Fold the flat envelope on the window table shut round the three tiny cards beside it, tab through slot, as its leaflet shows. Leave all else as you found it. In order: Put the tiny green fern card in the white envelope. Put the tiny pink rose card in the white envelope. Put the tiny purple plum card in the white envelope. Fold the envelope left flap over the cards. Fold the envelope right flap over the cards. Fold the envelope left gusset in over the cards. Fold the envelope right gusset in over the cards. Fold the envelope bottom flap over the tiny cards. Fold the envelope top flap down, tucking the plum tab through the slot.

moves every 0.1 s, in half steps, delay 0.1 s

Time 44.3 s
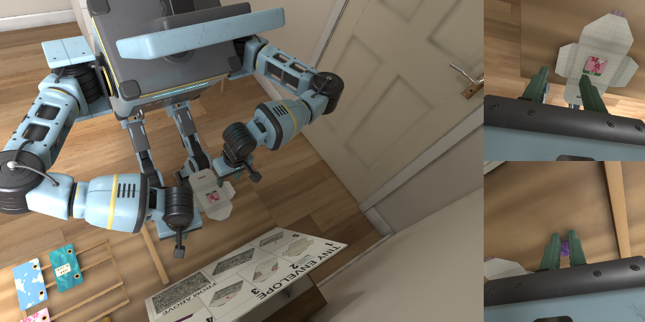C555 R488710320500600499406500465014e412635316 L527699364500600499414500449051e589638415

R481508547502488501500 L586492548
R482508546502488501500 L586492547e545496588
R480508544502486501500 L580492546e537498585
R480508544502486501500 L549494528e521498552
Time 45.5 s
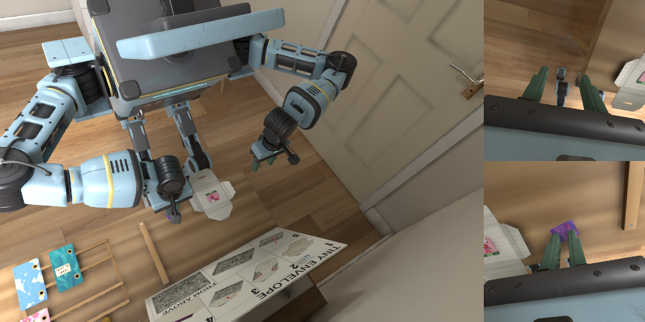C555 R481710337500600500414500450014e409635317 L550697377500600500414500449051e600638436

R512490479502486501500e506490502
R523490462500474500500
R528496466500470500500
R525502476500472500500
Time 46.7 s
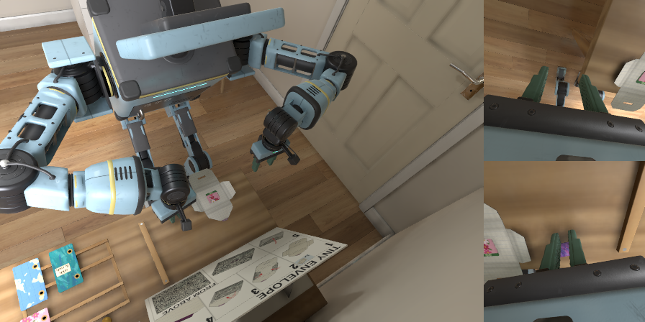C555 R483710333500600500421500439014e410635316 L550697377500600500414500449051e600638436

R480504520500522500500
R480506523502520501500e490496501
R484506521502512501500e492494502
R487506520
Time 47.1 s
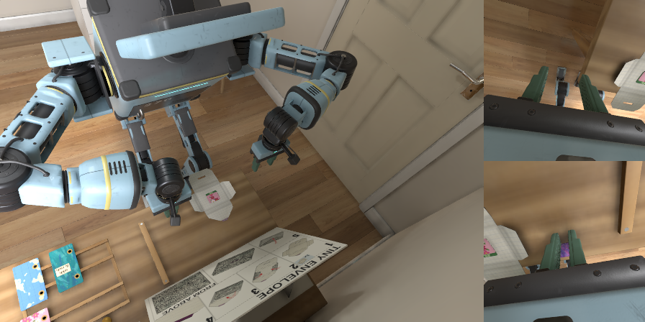C555 R479710337500600500414500449014e408634317 L550697377500600500414500449051e600637436

R488504514
R492504509
R496504507
R498502506
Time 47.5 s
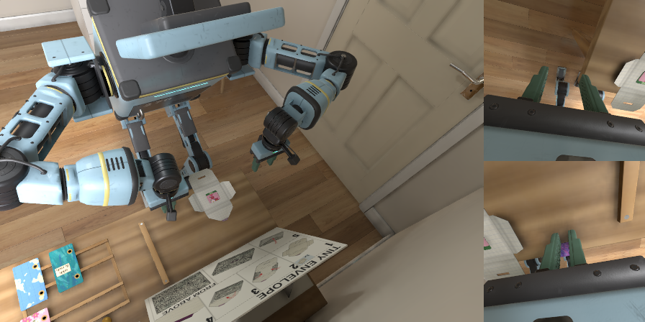C555 R477710340500600500414500450014e407634317 L550697377500600500414500449051e600637436

R501496498
R504490493
hold
R501496498
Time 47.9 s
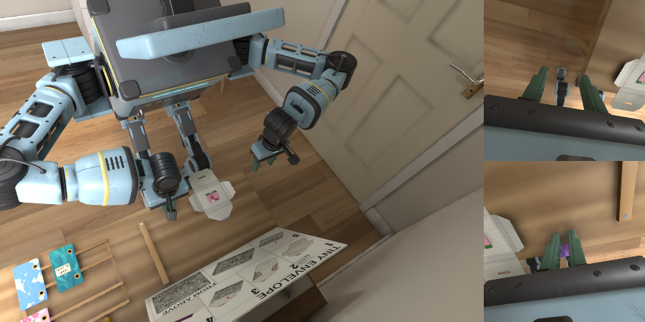C555 R478709339500600500414500450014e407634317 L550697377500600500414500449051e600637436

hold
hold
R493500514500500500537
R484500528
R481500533
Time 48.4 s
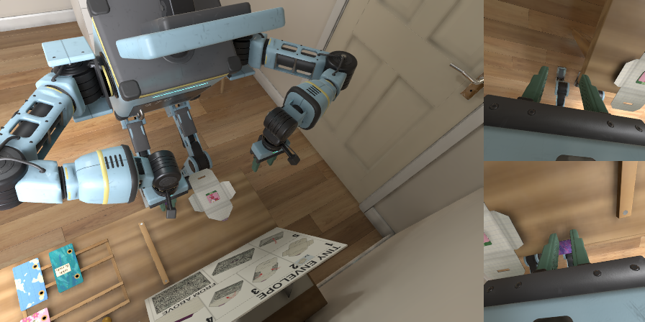C555 R476709342500600500414500450034e406634317 L550697377500600500414500449051e600637436

R483500532
R484502528
R488506521
R492512512
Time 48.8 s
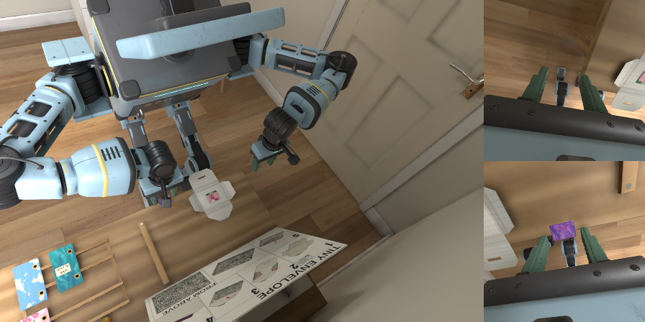C555 R473710348500600500414500450051e405634317 L550697377500600500414500449051e600637436

R498514503e503500499
hold
hold
hold
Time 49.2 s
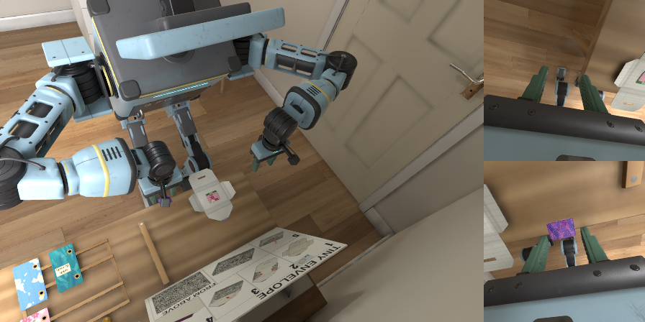C555 R473711349500600500414500450051e406634317 L550697377500600500414500449051e600637436

R500500500498500499497
R500500500498500499496
R500500500500500500497
hold
R500500500500500500497
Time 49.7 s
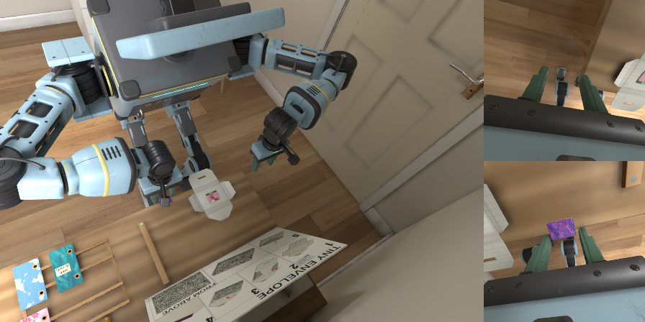C555 R473711349500600500414500450045e406634317 L550697377500600500414500449051e600637436

hold
R500500500500500500497
hold
R500500500500500500497
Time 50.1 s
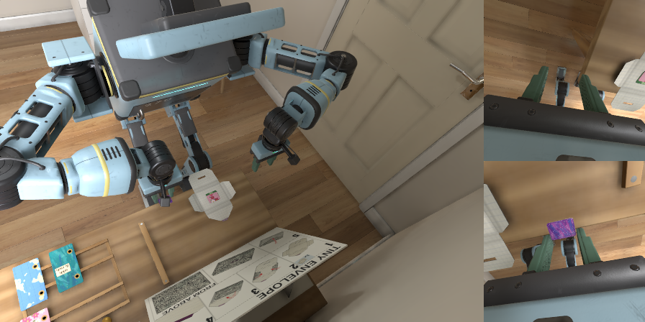C555 R473711349500600500414500450037e406634317 L550697377500600500414500449051e600637436

hold
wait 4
R521476504
R545456508
R573466513
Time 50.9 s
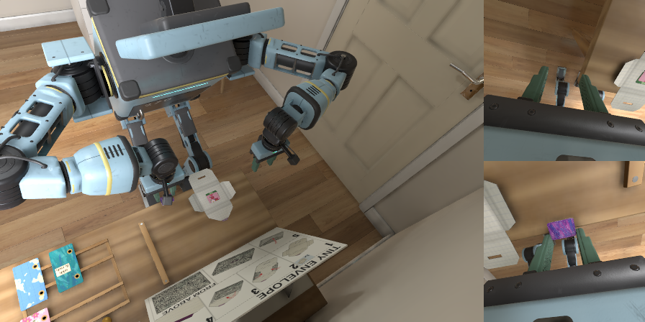C555 R477706349500600500414500450038e410632317 L550697377500600500414500449051e600637436

R592490518e595488505
R600500519
R600500519
R588506515
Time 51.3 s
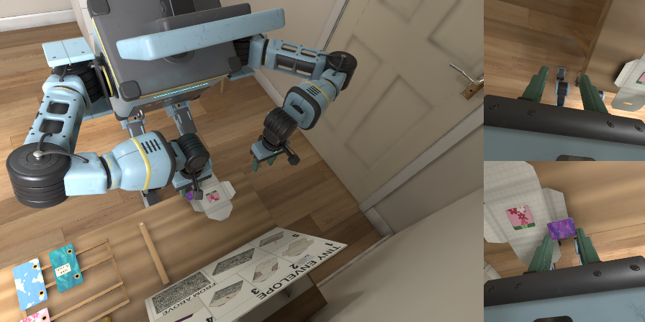C555 R498705353500600500414500450038e432631319 L550697377500600500414500449051e600638436

R570512513
R543520507
R519522503
R504514501
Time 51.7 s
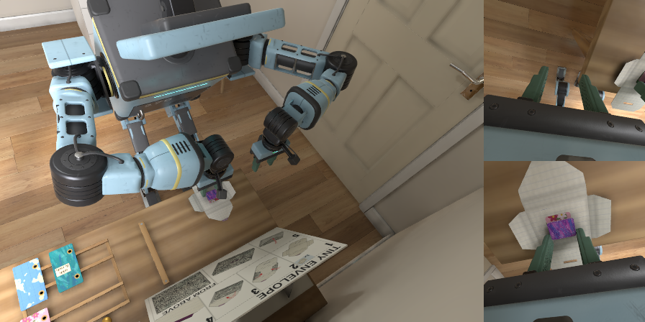C555 R509709355500600500414500450038e442634322 L550697377500600500414500449051e600638436

hold
R500500500
hold
R500500500500498500513 L496504495
L474524473
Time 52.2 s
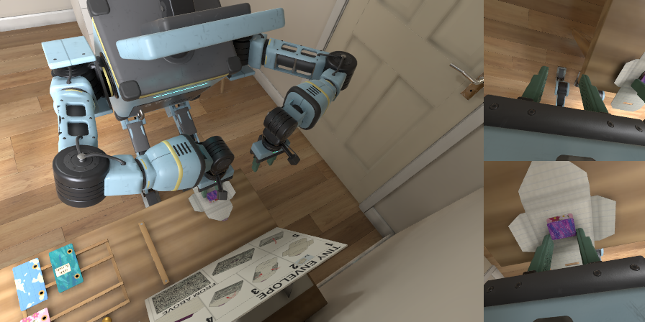C555 R509709355500600500414500449040e442635322 L550697377500600500414500449051e600638435

L453542455
L463532466
R498496499 L487510487
R490476493e486482496
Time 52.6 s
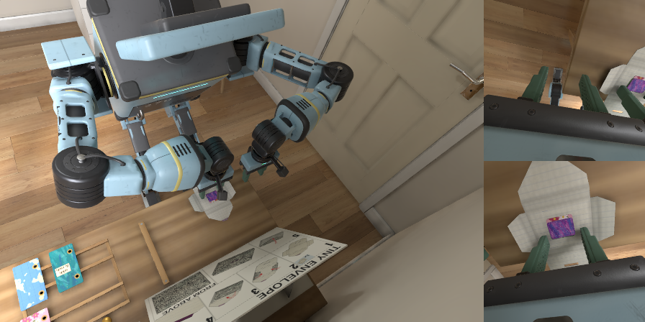C555 R508709355500600500414500449051e442634322 L543703370500600500414500449051e596641426

R476462482e466472494
R451472462e438480485
R429492448502502501500e413496479
R419500441e402500481
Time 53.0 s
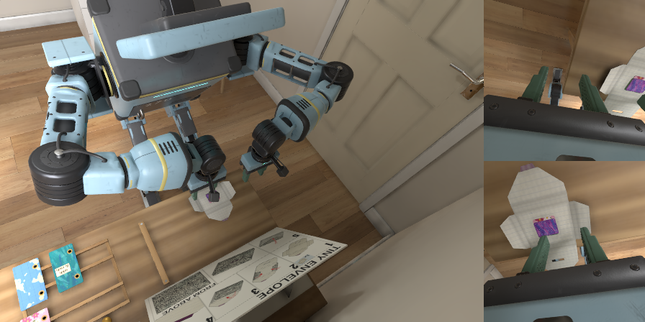C555 R496704346500600500414500450051e429631319 L543703370500600500414500449051e596641426

R417502440
R419500441
R426502446 L500502500
R456500466
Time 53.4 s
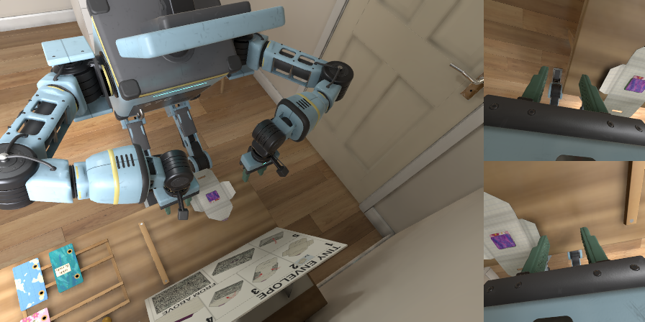C555 R480704334500600501414500450051e408632317 L543703370500600500414500449051e596640426

R484500487
R500500500
hold
R500502500500500500540 L500502500500500500540
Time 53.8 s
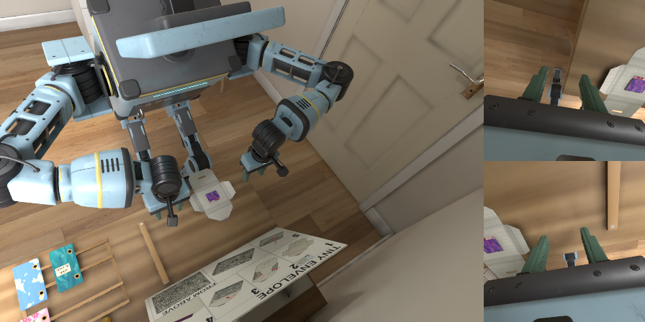C555 R479704333500600500414500450051e405633317 L543703370500600500414500449051e596640426

R500508500500500500540 L498508499500500500540
R502516501500502500540 L498516499500502500540
R503520499500502500538 L497520498500502500540
R503520499e506504499 L498520499500500500528
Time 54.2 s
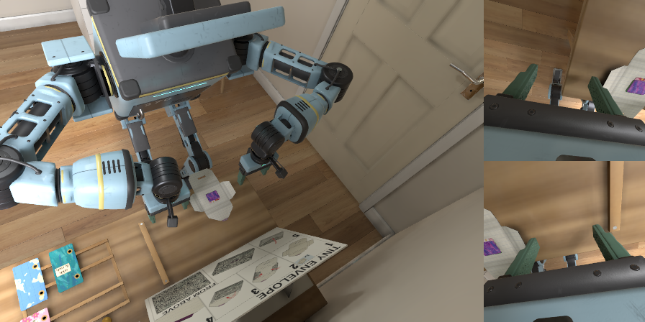C555 R479707333500600500413500450101e406634317 L542706370500600500413500450096e596642425

R503516502e506498499 L498516499
R505510503e510502499 L497510498
R507504504 L493504496
R507500504 L491500496
